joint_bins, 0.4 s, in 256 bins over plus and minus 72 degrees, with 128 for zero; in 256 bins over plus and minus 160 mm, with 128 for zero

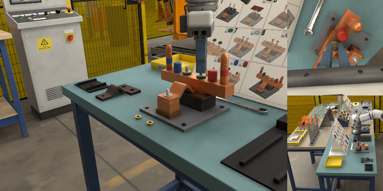R joints 32 46 69 -1 65 -168, 621 -356 957, 0 -1 -100, -69 -72 1, 12. Torso joints 480. Base. Camera 253 -817 1120, 40 84 -36, 89 -45 -6

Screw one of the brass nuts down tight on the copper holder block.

128 128 129 128 127 159 0 128 128 128 128
